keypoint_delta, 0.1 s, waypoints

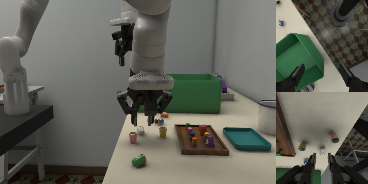R 12 178 601, -6 90 43, -99 0 -12, 31. L -27 65 956, 1 100 -8, -80 6 60, 85. Camera 232, 0 19 98, 100 0 0

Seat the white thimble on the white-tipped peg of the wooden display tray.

R499511501500501500500501500 L500500500
